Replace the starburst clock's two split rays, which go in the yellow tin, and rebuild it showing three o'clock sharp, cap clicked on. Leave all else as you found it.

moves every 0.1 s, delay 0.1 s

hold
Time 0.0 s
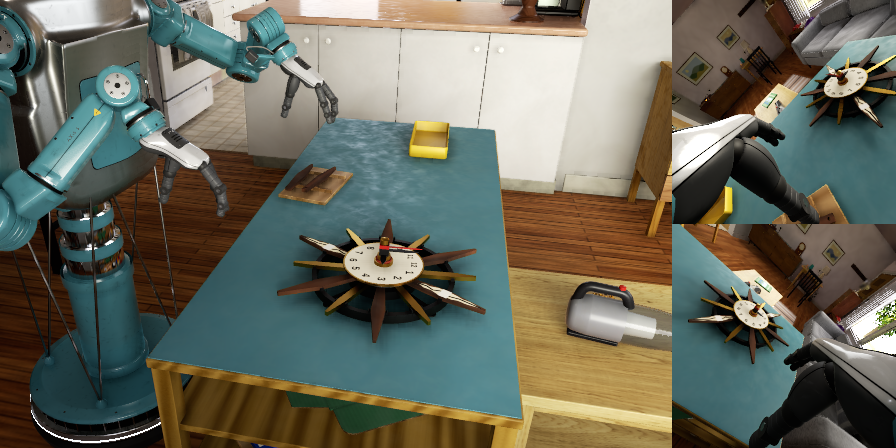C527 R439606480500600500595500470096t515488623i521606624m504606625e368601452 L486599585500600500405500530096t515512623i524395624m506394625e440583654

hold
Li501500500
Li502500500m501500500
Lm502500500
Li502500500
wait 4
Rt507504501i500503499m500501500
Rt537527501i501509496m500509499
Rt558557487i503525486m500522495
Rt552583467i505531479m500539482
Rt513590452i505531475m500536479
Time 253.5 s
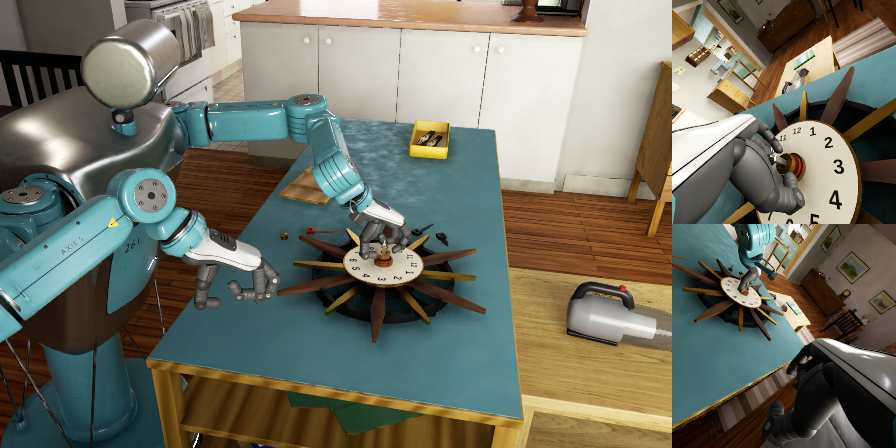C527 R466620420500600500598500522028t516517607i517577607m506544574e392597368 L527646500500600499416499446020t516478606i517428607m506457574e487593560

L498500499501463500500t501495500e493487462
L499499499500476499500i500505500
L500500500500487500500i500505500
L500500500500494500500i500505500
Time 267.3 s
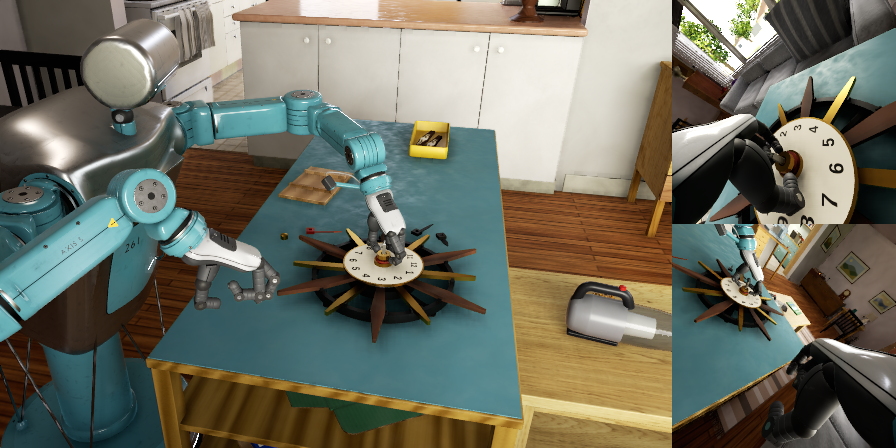C527 R466620420500600500598500522028t516517607i517577607m506544574e392597368 L527647500500600501440499580021t516478606i517429608m507456573e483596585

L500500500500448499500
L500500500500447499500
L499499500500446499500
L499499500500446500500e506498454
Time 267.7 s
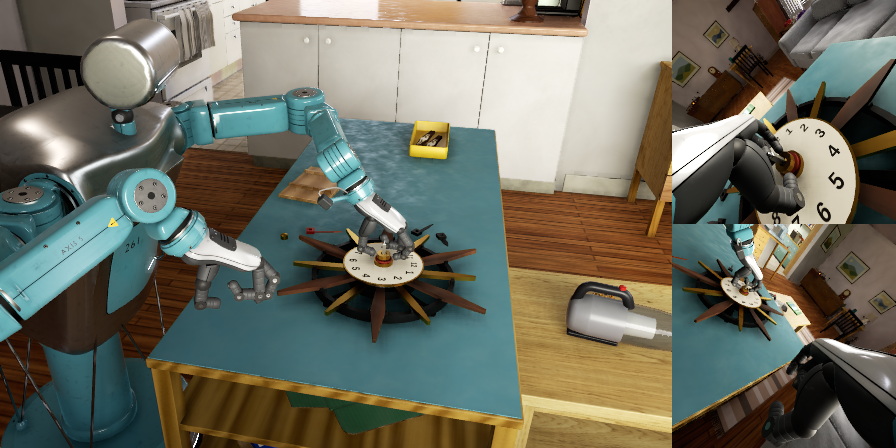C527 R466620420500600500598500522028t516517607i517577607m506544574e392597368 L527647500500600500402500519020t516478606i517429608m507457574e485594576

L499500500500446500500
L499500500501446500500e500501450
L497501500501447501500t501498500i501503500e497493449
L498500499501458500500t501495500i501505500e494486458
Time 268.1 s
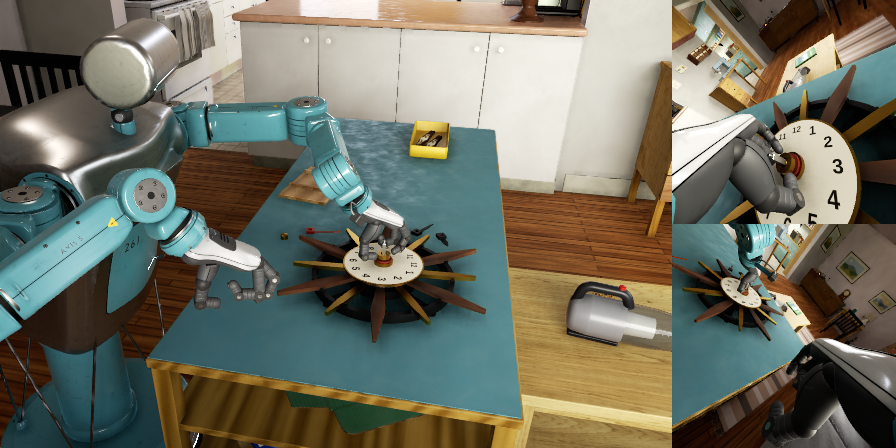C527 R466620420500600500598500522028t516517607i517577607m506544574e392597368 L527647500500600500417500444020t516478606i517429608m507457574e487594557

L499499499501471499500i501505500e493486470
L499500500500483500500i500505500
L500500500500491500500t500498500i500505500e497495491
Lt500501500i500501500
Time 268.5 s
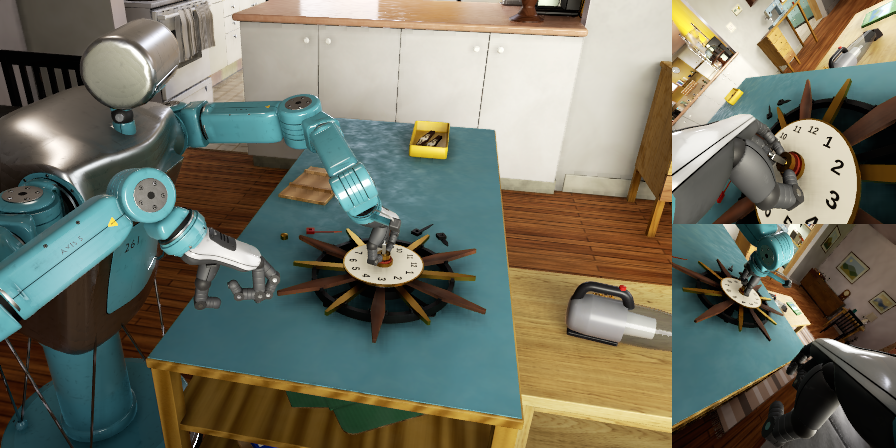C527 R466620420500600500598500522028t516517607i517577607m506544574e392597368 L526647500500600500451500413013t517474607i518434608m507457574e484590543

Lt500500499i500502499
Lt501498498i501504497m500500497
Lt500496498i501505497
Lm500500497
L500500500500503500500t500495499i501506498m500500497
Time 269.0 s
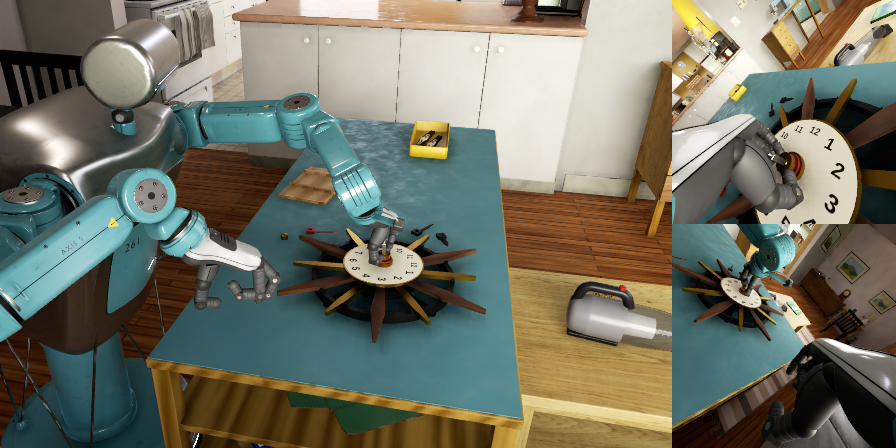C527 R466620420500600500598500522028t516517607i517577607m506544574e392597368 L526647500500600500454500411012t517473606i518435607m507457572e484589542

L500500500500510500500m500500497
L501500500500522500500m500500497
L501500501500538501500i501507498m500500497e504489533
L502500501500549501500
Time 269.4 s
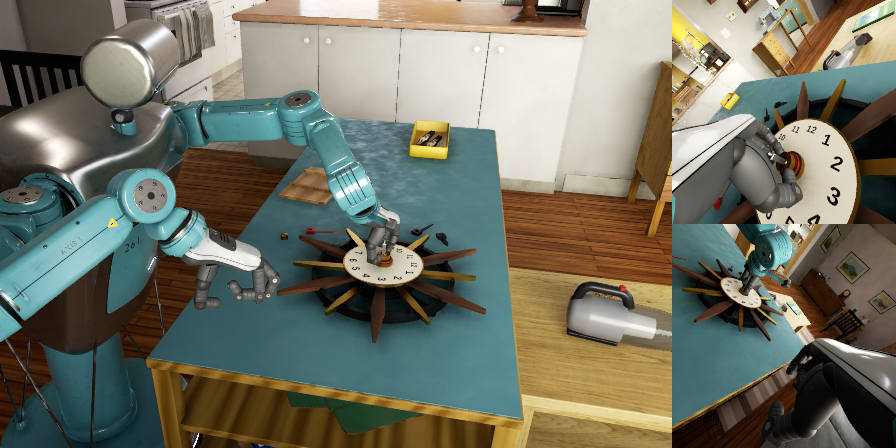C527 R466620420500600500598500522028t516517607i517577607m506544574e392597368 L526647500500600500440500420011t517472606i518435608m507457569e485588546

L502500500500553500500m500500497e501492547
L502501500500554500500
L501501500500554501500e496500547
L501501500500554501500m500499498
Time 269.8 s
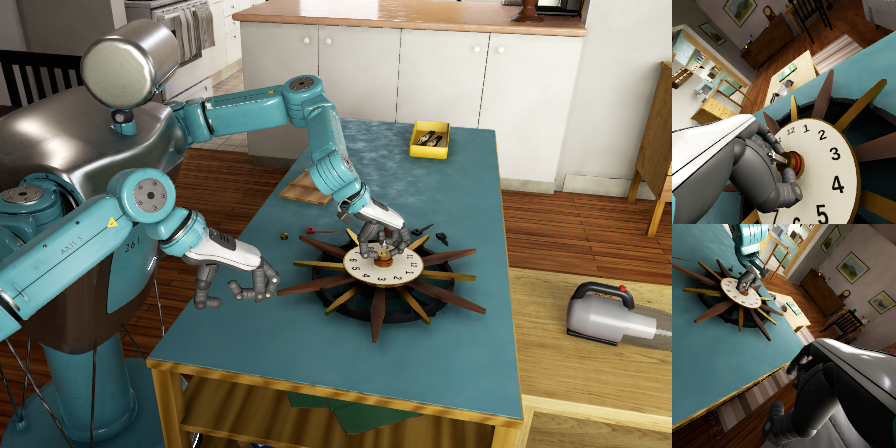C527 R466620420500600500598500522028t516517607i517577607m506544574e392597368 L527647500500600501402500482011t517472607i517435608m507457565e485584565

L501501499499553501500e493505538
L501501499499551501500
L501501499500546500500e495504519
L500501499500542500500
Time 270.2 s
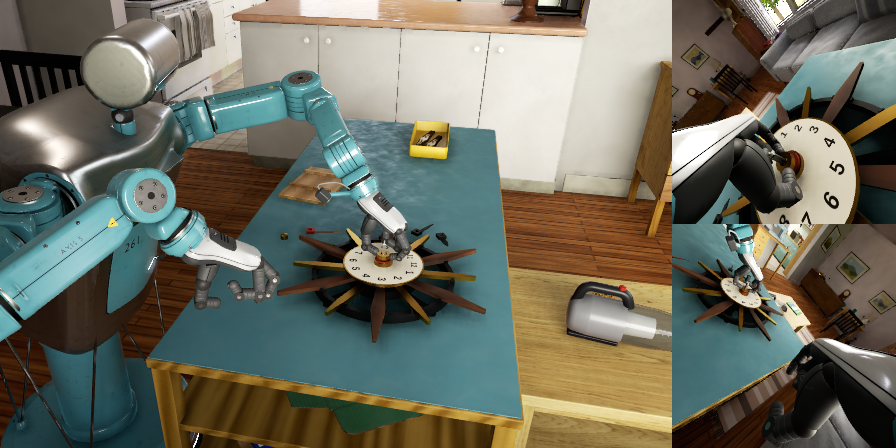C527 R466620420500600500598500522028t516517607i517577607m506544574e392597368 L527647500499600500417499555011t517472606i517435608m507456564e483586581

L500501498500540500500
L500501498500540500500
L500500498500541500500e506533489
L500501498500546500500e508538476
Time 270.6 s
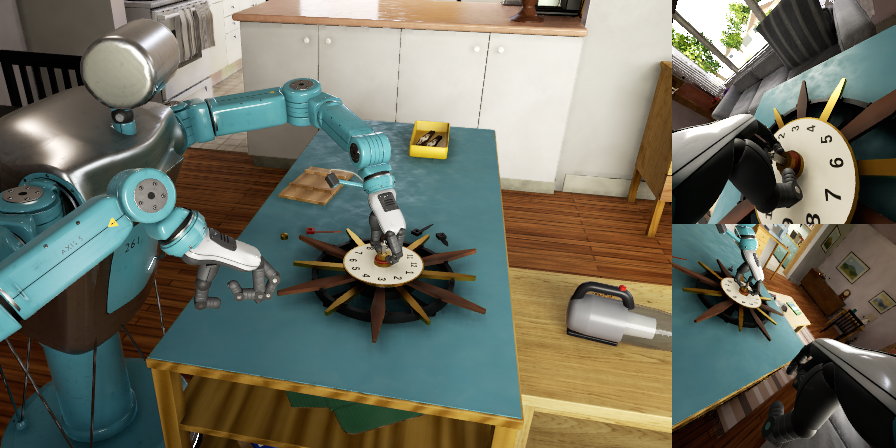C527 R466620420500600500598500522028t516517607i517577607m506544574e392597368 L527647499500600500461500592011t517472606i517435608m507456563e483592583

L499501498500549500500t500497499i501505498m500499499
L499501498500540500500t500499499i500502499m500500499
L498501499500528500500t500501500i500499500m500501500
L499501499501516500500t500501500i500498500m500501501
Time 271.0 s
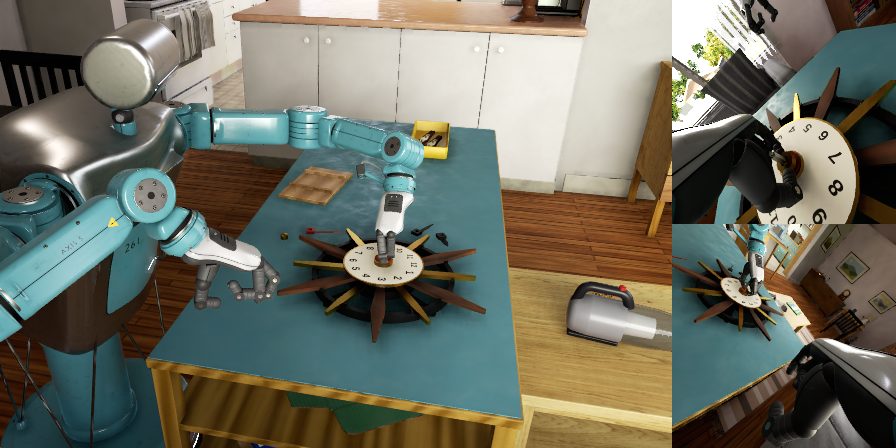C527 R466620420500600500598500522028t516517607i517577607m506544574e392597368 L528647499500600499523501597012t517472607i517436608m507455563e486603571

L499501499501507500500t499502500i500498500
L499500500501496500500t499503500i500497500
L500500500501485500500t499506501i499494500m500500502
L501500501501469500500t499506500m500500506
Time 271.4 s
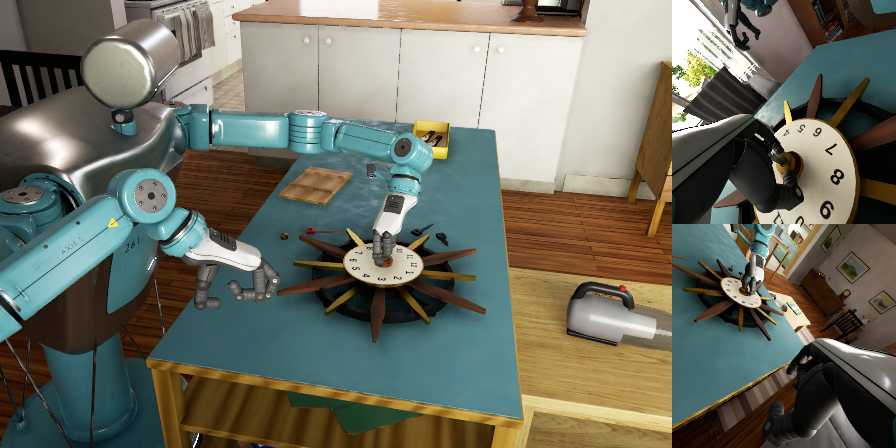C527 R466620420500600500598500522028t516517607i517577607m506544574e392597368 L527647499500600499534501594015t517475607i517433608m507456564e486603567

L501501502501455499500t500503500e492490541
L500500502500452499500t500499499m500500506
L499499501499455500500m500500505
L499500500499457500500m500500504
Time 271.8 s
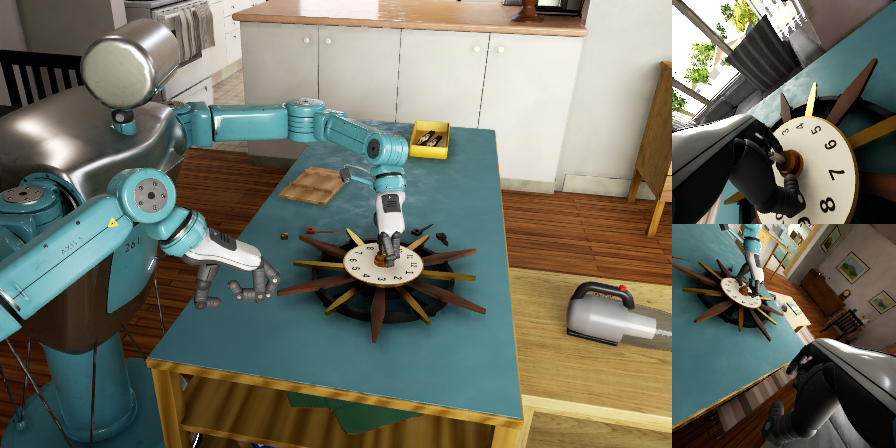C527 R466620420500600500598500522028t516517607i517577607m506544574e392597368 L528647499501600501479499598022t516479607i517428608m507456570e484599581

L499500501499457500500
L499499501499456500500
L500499500499452500500m500500501
L500500500500448500500
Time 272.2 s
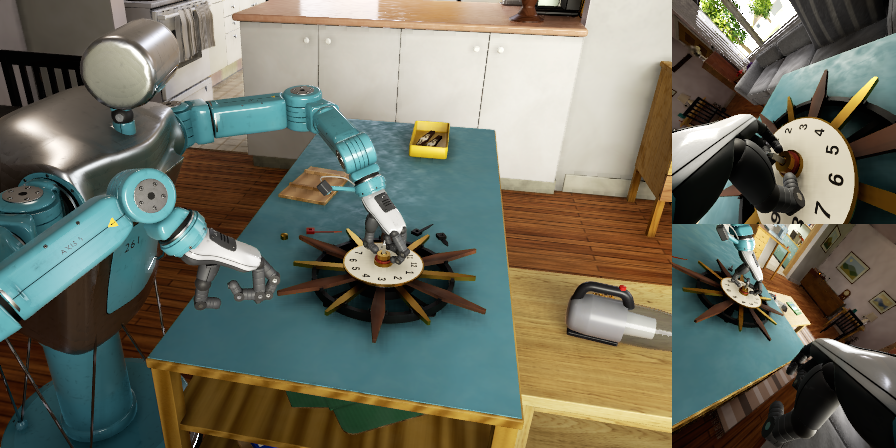C527 R466620420500600500598500522028t516517607i517577607m506544574e392597368 L527647500500600501426499567021t516478606i517428608m507456573e483594584

L500500500500446500500
L499499500500446499500e508497458
L499499500500446499500
L499500500501446500500e503500450
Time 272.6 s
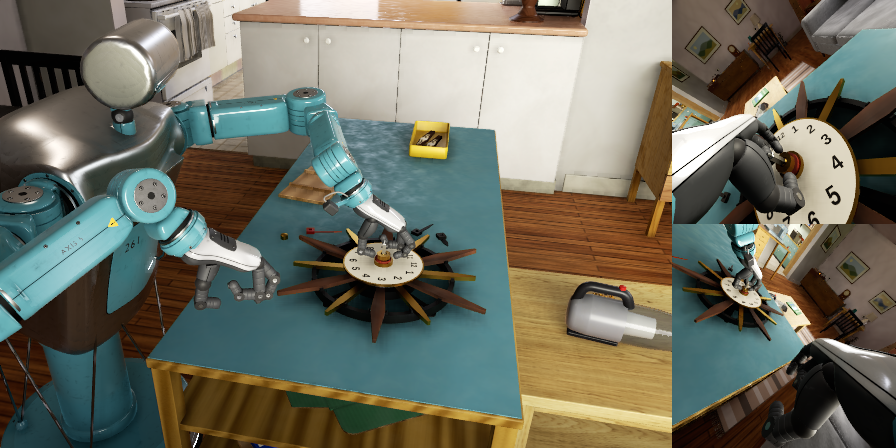C527 R466620420500600500598500522028t516517607i517577607m506544574e392597368 L527647500500600500400500498020t516478606i517428608m507456574e486593571

L498501500501446501500
L497501500501448500500t501498500i501503500e496497450
L498501499500459500500t501495500i501505500e494490460
L499499499500472500500i501505500
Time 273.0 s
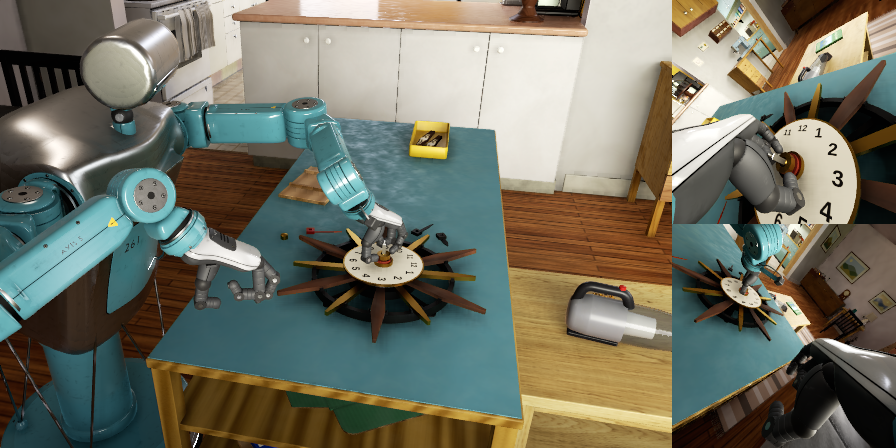C527 R466620420500600500598500522028t516517607i517577607m506544574e392597368 L526647500500600500430500429020t516478606i517428608m507456574e486593551

L499500500500484500500i500505500e497496484
L499501500500492501500i500505500
Lt500499500i500505500
Lt500502500i500501499
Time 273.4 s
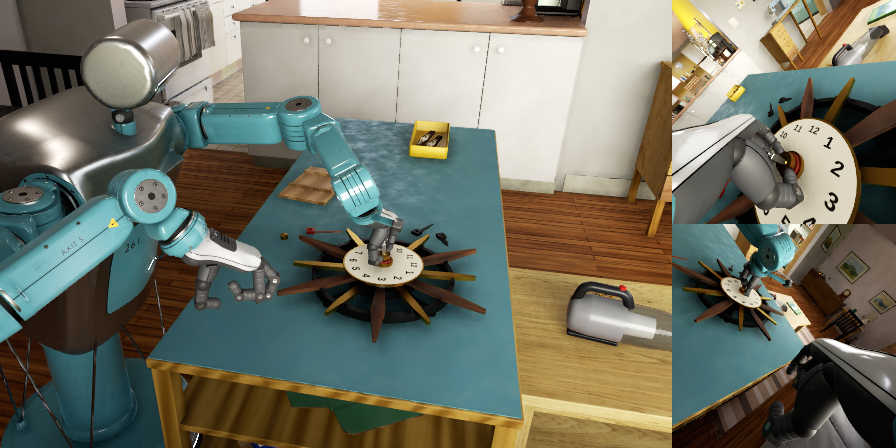C527 R466620420500600500598500522028t516517607i517577607m506544574e392597368 L526647500500600500453500412013t517473606i517434608m507456574e484590543

Lt500499499i501503498m500500498
Lt500497498i501504497m500500497
Lt500498499i501504498m500500497
Lt500501500i500502499m500500497
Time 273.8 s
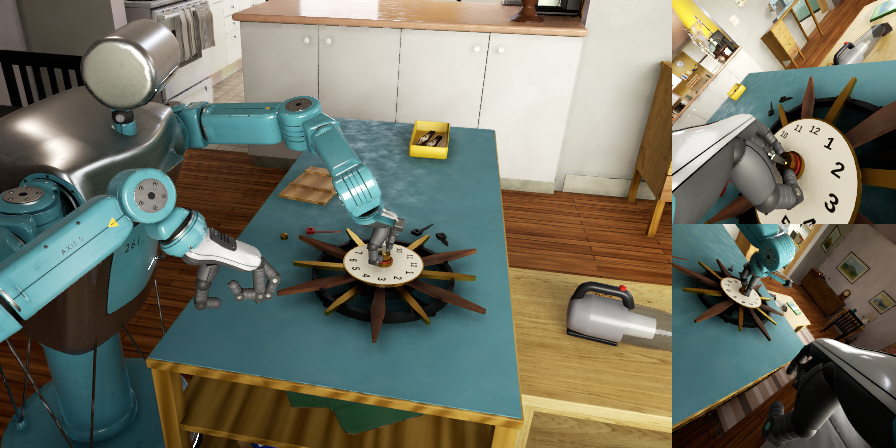C527 R466620420500600500598500522028t516517607i517577607m506544574e392597368 L526647500499600500453499411012t517473606i518435608m507456573e484590543

Lm500500497
L500499500500504500500t500499499i500503498m500500497
L500499500500511500500t500497499i501504498m500500497
L501500500500524499500t500498499m500500497e503491518
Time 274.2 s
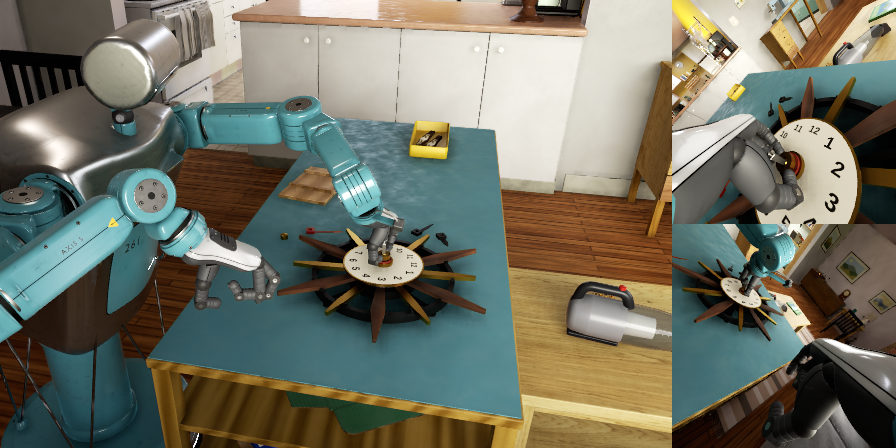C527 R466620420500600500598500522028t516517607i517577607m506544574e392597368 L526647500499600500452499412013t517474606i518435608m507456569e484590543

L501500500500539499500m500500497
L501500501500549500500t500499499m500500497
L501500500500553501500t500498499i501505498m500500497e500491549
L501500500500553501500t500497499m500499498
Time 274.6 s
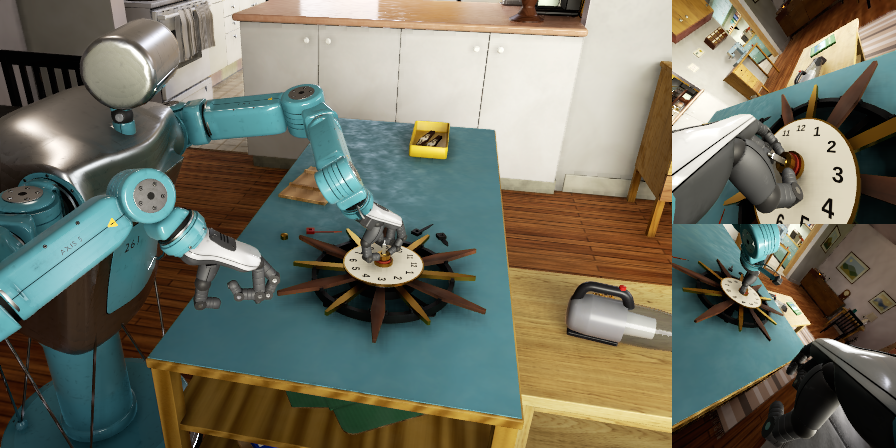C527 R466620420500600500598500522028t516517607i517577607m506544574e392597368 L526647500500600500415500447011t517472605i518436607m507456566e486587556

L501500500500553500500t500496499i501506498m500499498
L501500499500553500500t500495498i501507497e494504543
L501501499500554501500t500496498
L501501499500551501500t500493497i501510496e494504526
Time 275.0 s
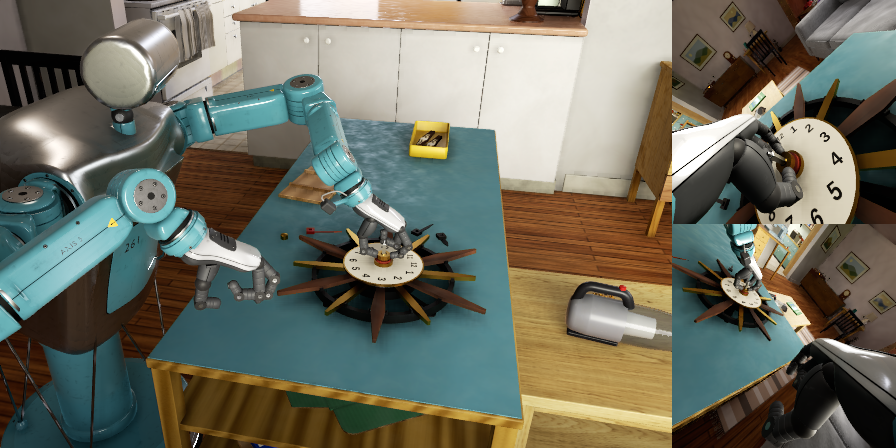C527 R466620420500600500598500522028t516517607i517577607m506544574e392597368 L527647500500600501403500522011t518471606i518436608m507455563e484586576

L501501499500546500500
L501501499500542500500
L500501499500541500500
L500501498500542500500
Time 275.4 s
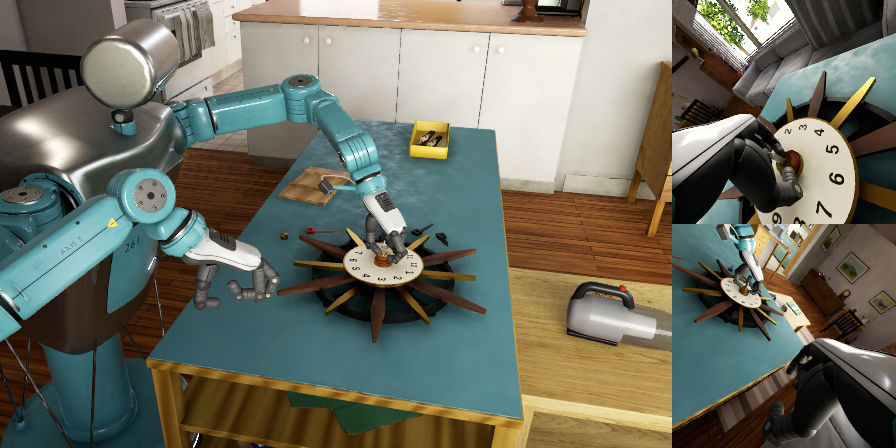C527 R466620420500600500598500522028t516517607i517577607m506544574e392597368 L527647500500600501439499579011t518471606i518436608m507455563e483589584

L500501498500544500500e506534484
L500501498500548500500
L500501498500547500500
L499501498500537500500
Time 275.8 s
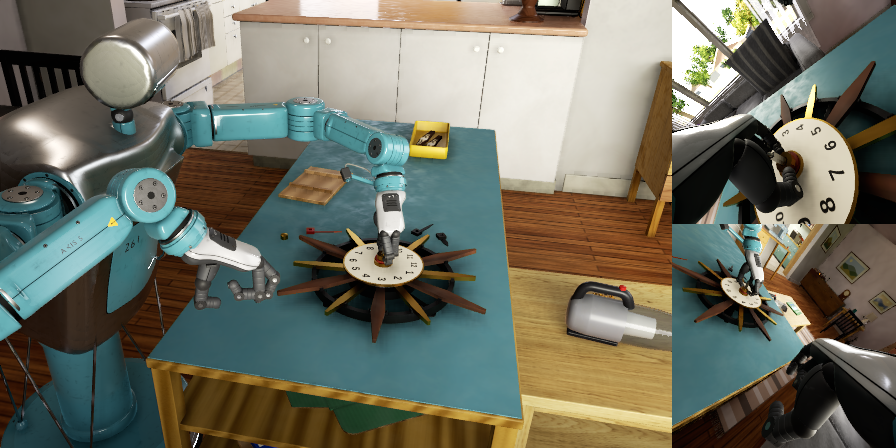C527 R466620420500600500598500522028t516517607i517577607m506544574e392596368 L527647499500600500498500600011t518471606i518436608m507455563e485601578

L499501499500524500500
L499501499501514500500
L499501499501507500500
L499501499501503500500
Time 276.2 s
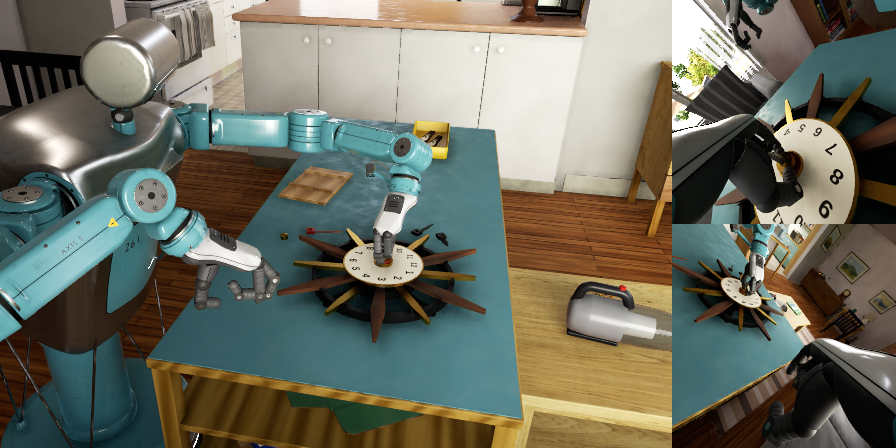C527 R466620420500600500598500522028t516517607i517577607m506544574e392596368 L527647499500600499536501593011t518471606i518436608m507455563e486603567

hold
hold
Lt499496498i501506497
L499500499501499500500t500499500i500501500
L499500499501493500500t500501500i500499500
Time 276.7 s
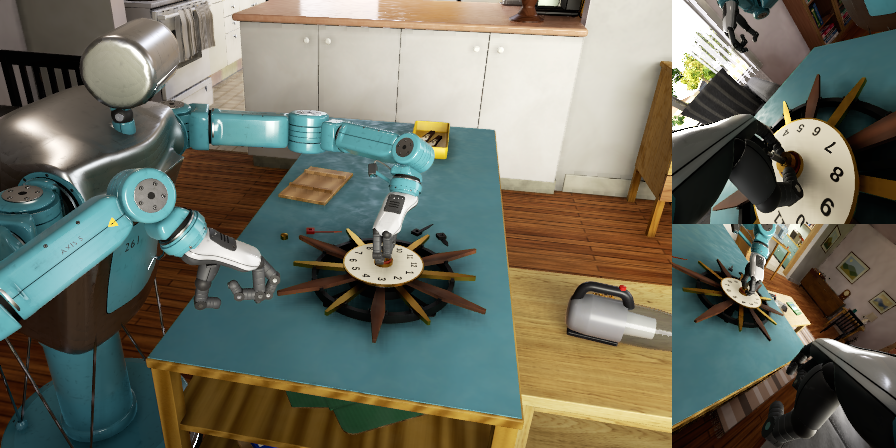C527 R466620420500600500598500522028t516517607i517577607m506544574e392596368 L527647499500600499538501592011t518471606i518436608m507455563e487603566

L500501500501484500500t500502500i500498500
L500502501501468499500t500503500i500497500
L500501501501455499500t500503500i500497500
L499501502500451500500t499506500i499492500m500501503
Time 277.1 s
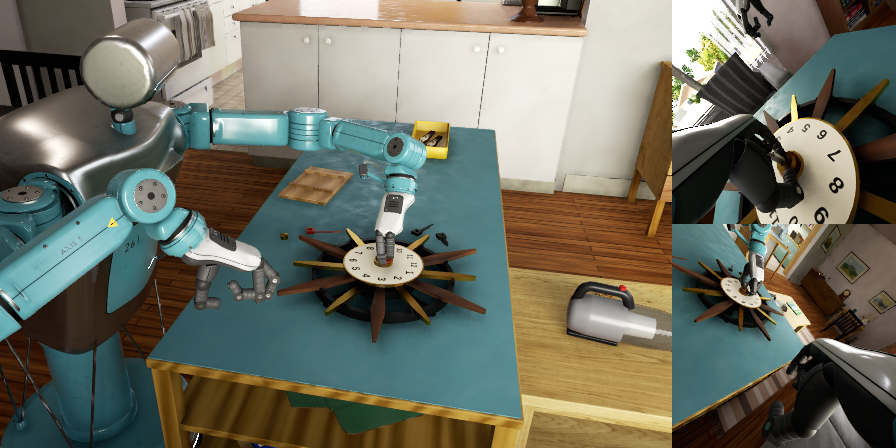C527 R466620420500600500598500522028t516517607i517577607m506544574e392596368 L528647499500600500514500599013t518474607i518435607m507455563e486603574

L500501501500453500500t499506499m500501507e494483524
L499500501499456500500t498504500i499496500m500500506
L499499500499457500500t499500500m500500505
L499499501499456500500i500501500m500501507
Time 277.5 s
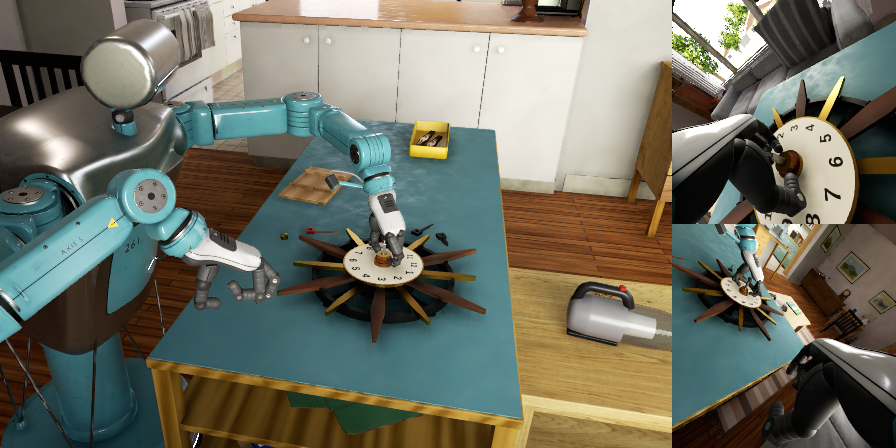C527 R466620420500600500598500521028t516517607i517577607m506544574e392597368 L527647499500600501449499586023t517480606i517427607m507456568e483597585

L500500500500452500500t500498500m499501508
L500500500500448500500m499500507
L500499500500446499500
L499499501500445499500m500499499
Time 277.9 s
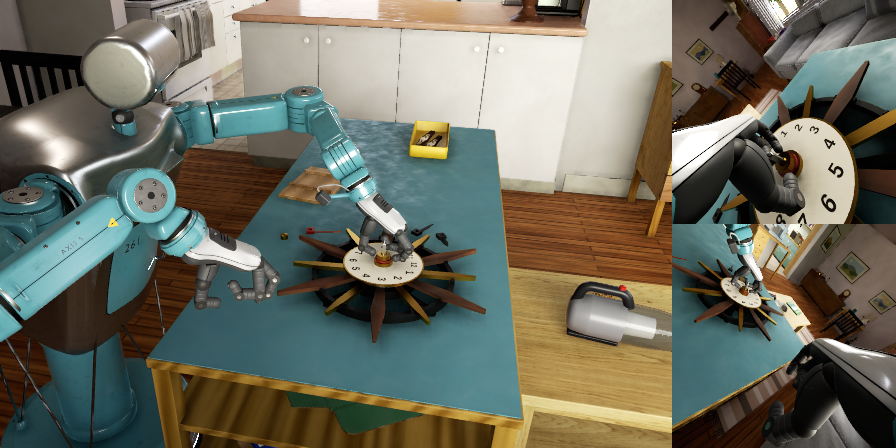C527 R466620420500600500598500522028t516517607i517577607m506544574e392597368 L527647500499600500406499535020t516478606i517428608m506457576e485594579

L499500501501445500500m501500498e506499452
L499500500501445500500
L498500499501446500500m500500498e499500448
L497501499501449501500t500497500i500503500m500500499e495492450
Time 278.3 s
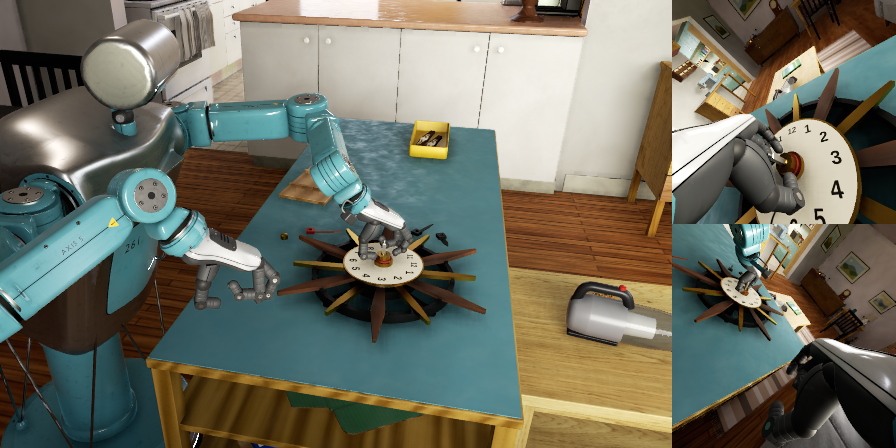C527 R466620420500600500598500522028t516517607i517577607m506544574e392597368 L527647500500600499409500458020t516478606i517428608m506457575e487594561

L498500500501460501500t501495500i501505500e494487459
L499499500501474500500
L499499500500485500500i501505500e497495485
L499500500500492500500t500503500i500505500
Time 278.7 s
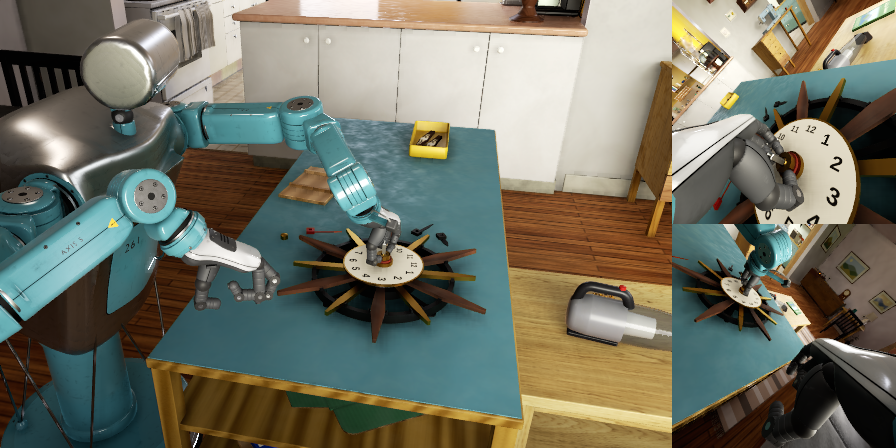C527 R466620420500600500598500522028t516517607i517577607m506544574e392597368 L526647500500600500448500415015t517474606i517432608m506456574e485591545

L500500500i500505500
Lt500502500i499500500
Lt500497499i500502499m500500499
Lt500493498i501505497m500500497
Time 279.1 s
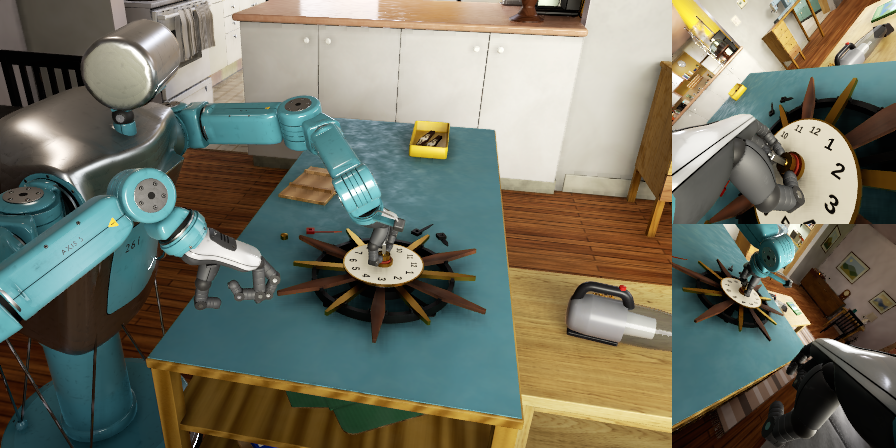C527 R466620420500600500598500522028t516517607i517577607m506544574e392597368 L526647500500600500454500411015t517476606i518436608m506457574e484590543

Lt501491497i502508496
Li501507497m500500497
Lt501492498i501508497m500500497
L500500499i501509497m500500497
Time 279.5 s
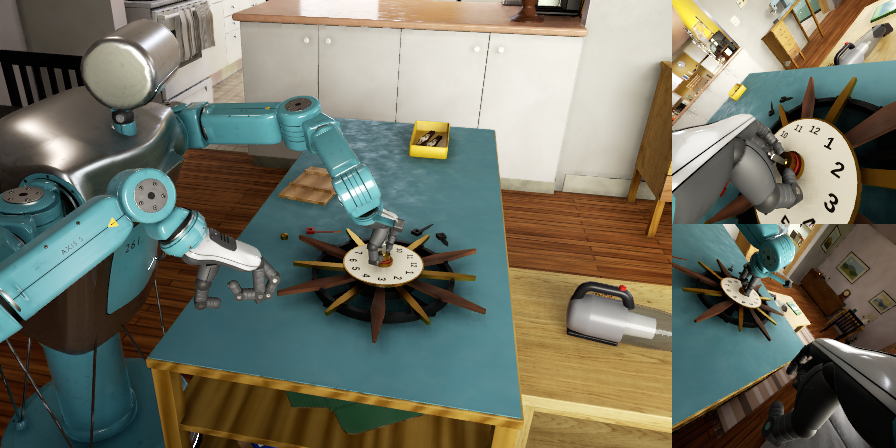C527 R466620420500600500598500522028t516517607i517577607m506544574e392597368 L526647500500600500454500411011t517473606i518436607m506456571e484590543

Lm500500497
Lm500500497
hold
Lm500500497
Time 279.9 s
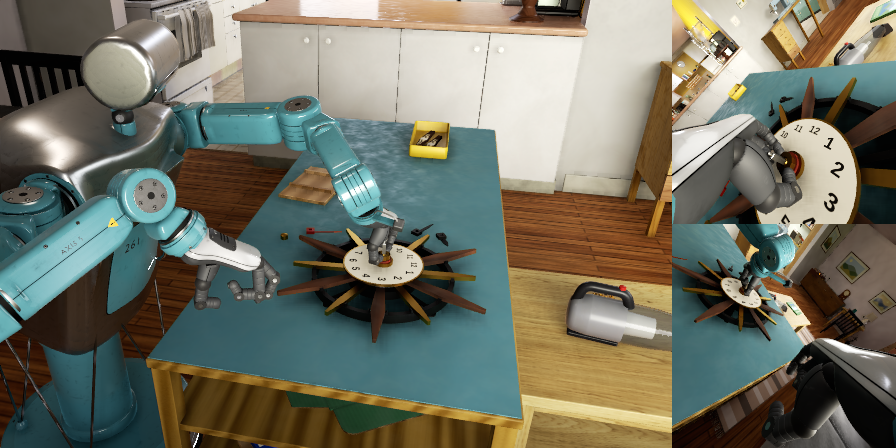C527 R466620420500600500598500522028t516517607i517577607m506544574e392597368 L526647500500600500454500411010t517472606i518436608m506456568e484590542

hold
L500501500500505500500m500500497
L500501500500512500500
L501501500500525500500e503492520
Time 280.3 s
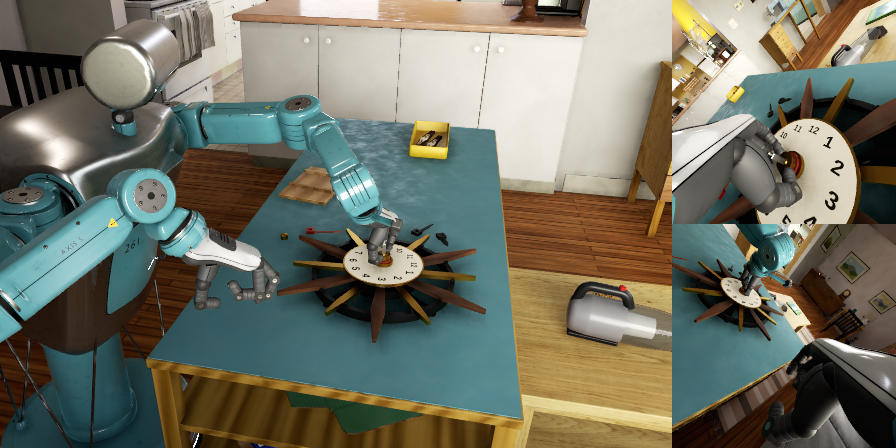C527 R466620420500600500598500522028t516517607i517577607m506544574e392597368 L526647500500600500449500414010t517471606i518436608m506456564e484590543

L502501500500541500500m500499499
L502501500500551500500e502488546
L502501500500554501500
L502501500500554501500
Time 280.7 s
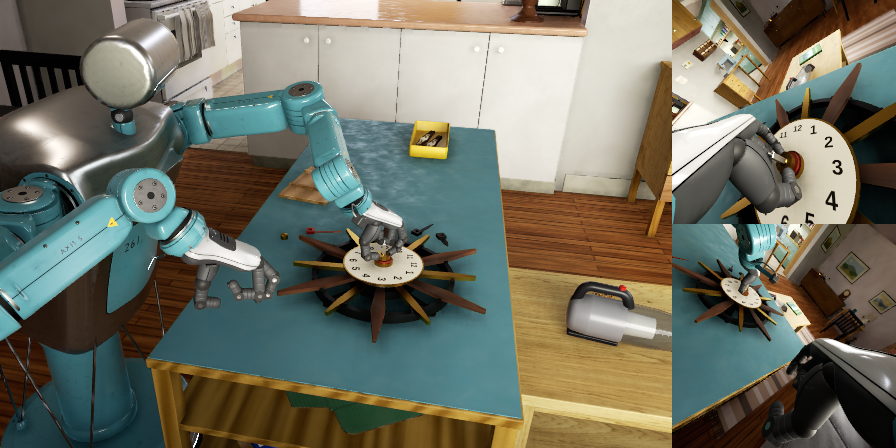C527 R466620420500600500598500522028t516517607i517577607m506544574e392597368 L526647500500600500409500458011t517471607i518436608m506455563e486586557

L502501499500554500500e496502547
L501502499500554500500
L501502498500554501500e493505535
L501502498500551501500e494503525
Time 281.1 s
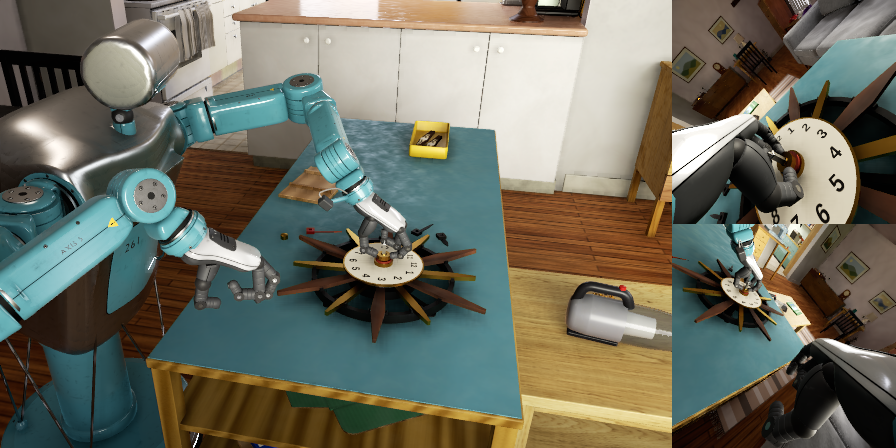C527 R466620420500600500598500522028t516517607i517577607m506544574e392597368 L527647500500600501406500533011t519472607i517435608m506455563e484586576

L500502498500546500500
L500502499499541500500
L500501499499531500500e500509503
L500501499500520500500
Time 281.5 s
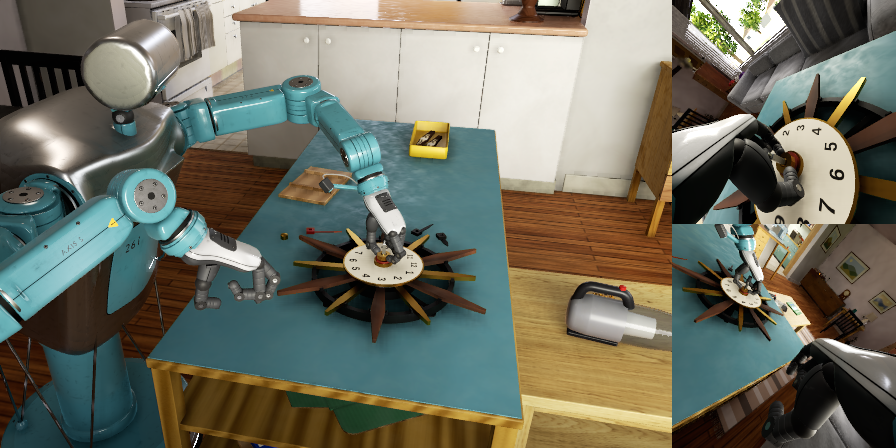C527 R466620420500600500598500522028t516517607i517577607m506544574e392597368 L527647499500600500444500583011t520472607i518436608m506455563e483589584

L500501499500515501500t497493496
L500500500500494500500
hold
hold
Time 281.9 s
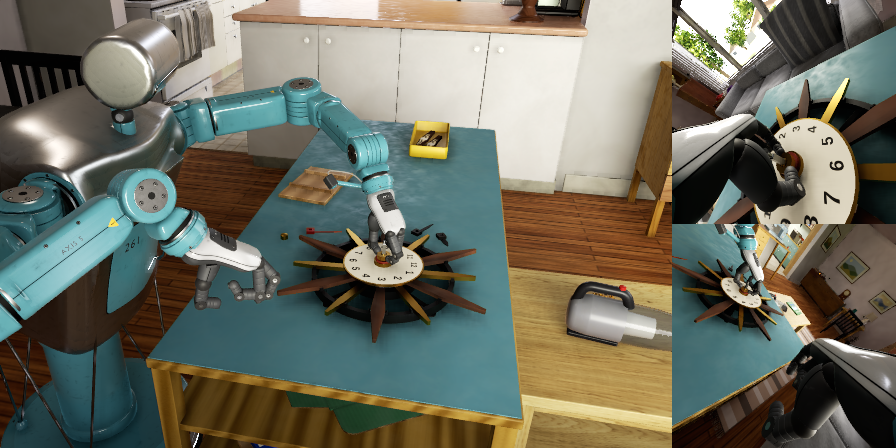C527 R466620420500600500598500522028t516517607i517577607m506544574e392597368 L527647499501600500449500586011t520472607i518436608m506455563e483590584

hold
hold
L500501500500504500500t497488494i503514493
L500501499500508501500t498483491i504518489
L500501499500513500500t497483491
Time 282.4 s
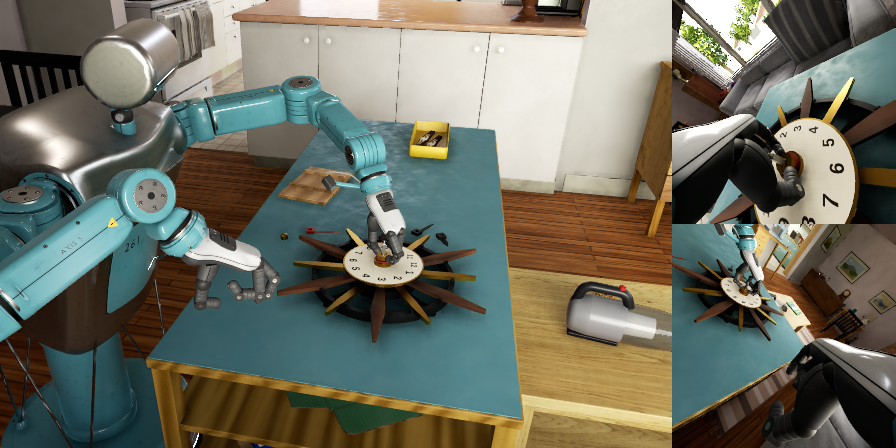C527 R466620420500600500598500522028t516517607i517577607m506544574e392597368 L527647499500600500449500586011t520472607i518436608m506455563e483590584

L500501499500518500500t497481490i504520488
L500500500500498500500
hold
hold
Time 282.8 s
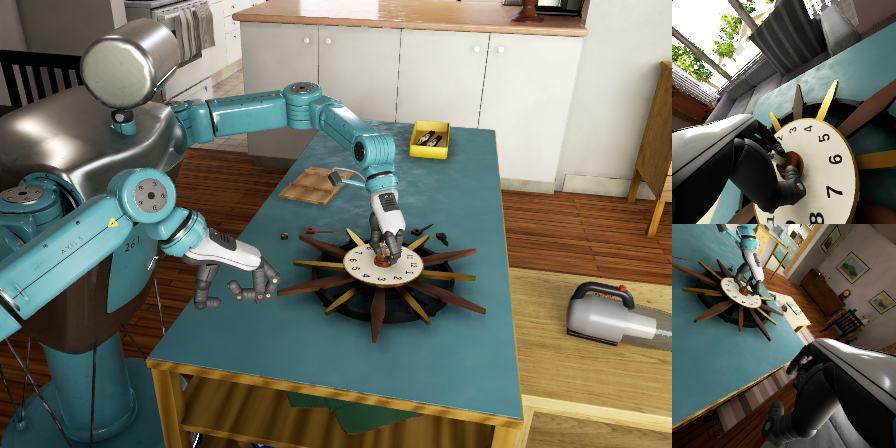C527 R466620420500600500598500522028t516517607i517577607m506544574e392597368 L527647499500600500458500591011t521472607i518436608m506455563e483592584

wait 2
Lt497484492i502517491
L500499500t499494497i501507497
Lt500501500i501500500
L501498500i501499500
Lt499502500i500498500
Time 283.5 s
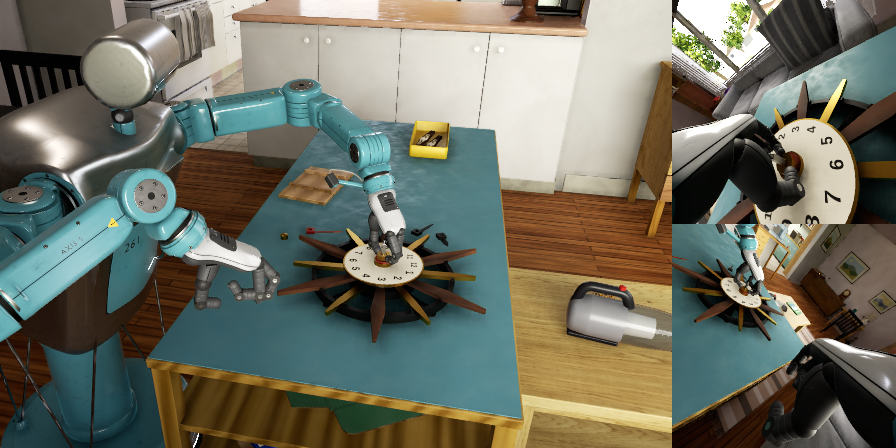C527 R466620420500600500598500522028t516517607i517577607m506544574e392597368 L527647499500600500454500589012t521472607i518436608m506455563e483591584

Lt500503500i500497500
Lt499506500i500494500m500500501
Lt498506499i499494499m500501505
Lt497502499m500502507
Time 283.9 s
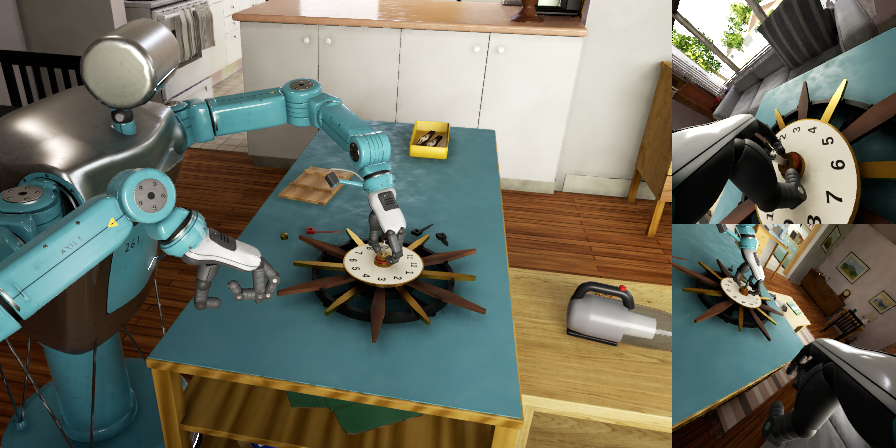C527 R466620420500600500598500522028t516517607i517577607m506544574e392597368 L527646499500600500454500589017t520476607i519432609m506455563e483591584

Lm500502508
Rt500500501i500501502m500500501 Li499500500m500500506
Rt502496508i500507510m499500512 Lt499499500m500499505
Rt503487515i502518517m499513534
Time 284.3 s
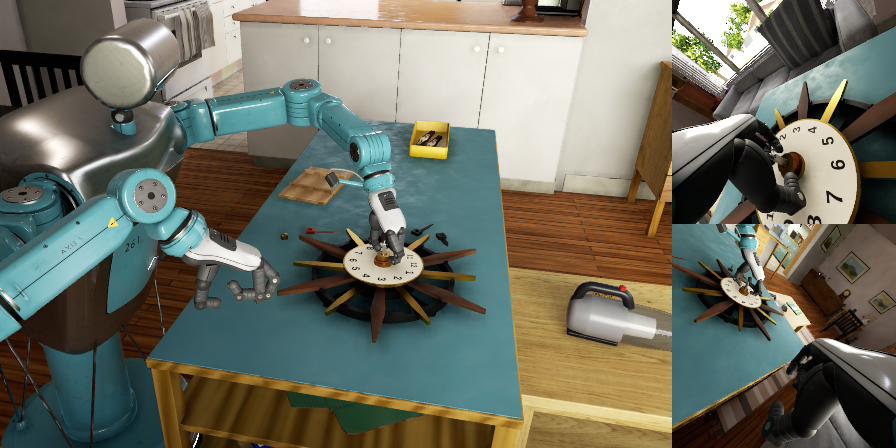C527 R466620420500600500598500522028t516517607i516577608m506544574e392597368 L527646499500600500455500589020t517478606i517428608m506457571e483591584

Rt499477516i504523515m499544548
Rt499476509i507520507m501558539
Rt498484502i504507501m501548519
Rt499492498i504504499m501528502
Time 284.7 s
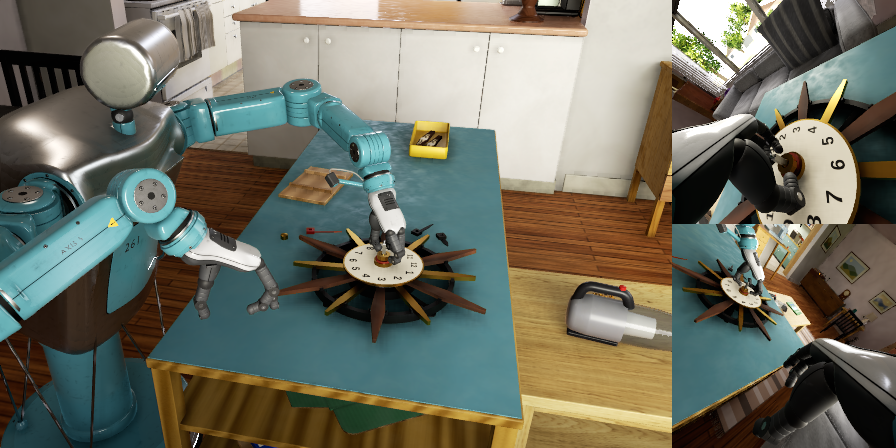C527 R466620420500600500598500522079t516496624i520602625m505578623e392597368 L527646499500600500455500589020t517478606i517428608m506456574e483591584

Rt499497499
hold
hold
hold
